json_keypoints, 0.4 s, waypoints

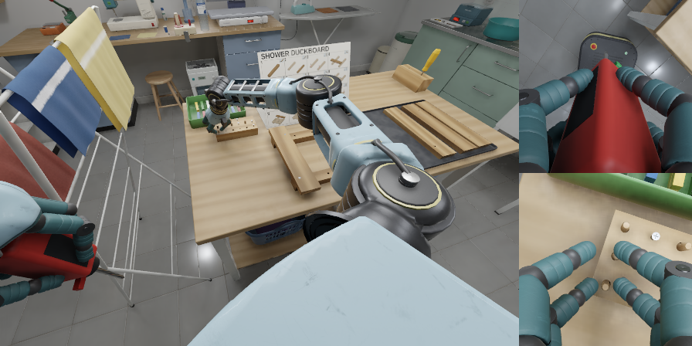R 677 -384 62, 47 -9 -88, -19 -98 0, 14, tips 19 -15 131, 19 15 131, -19 15 131, -19 -15 131. L 330 75 300, 0 0 -100, 20 -98 0, 16, tips 21 15 129, 19 -17 129, -19 -16 130, -19 18 130. Base. Head -46 52. Camera 107 -55 553, 43 -44 -78, -71 -70 0
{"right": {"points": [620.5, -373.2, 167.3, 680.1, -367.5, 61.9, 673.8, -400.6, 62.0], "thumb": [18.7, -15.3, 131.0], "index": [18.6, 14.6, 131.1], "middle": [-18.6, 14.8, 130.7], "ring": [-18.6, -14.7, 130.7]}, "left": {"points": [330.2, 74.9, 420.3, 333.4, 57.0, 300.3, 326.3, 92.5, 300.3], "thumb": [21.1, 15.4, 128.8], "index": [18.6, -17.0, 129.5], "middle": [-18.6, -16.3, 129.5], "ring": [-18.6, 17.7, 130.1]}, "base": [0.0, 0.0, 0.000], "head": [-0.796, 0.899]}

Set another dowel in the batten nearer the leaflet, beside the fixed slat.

{"right": {"points": [620.5, -373.9, 167.2, 678.8, -374.6, 61.8, 674.9, -395.0, 61.9], "thumb": [18.7, -8.0, 131.1], "index": [18.6, 7.7, 131.1], "middle": [-18.6, 9.3, 130.8], "ring": [-18.6, -15.1, 131.0]}, "left": {"points": [330.1, 75.1, 421.3, 331.8, 64.3, 301.3, 327.6, 85.5, 301.3], "thumb": [19.2, -15.3, 109.9], "index": [17.6, 27.0, 95.5], "middle": [-19.6, 28.3, 92.6], "ring": [-19.6, -27.4, 96.1]}, "base": [0.0, 0.1, 0.000]}
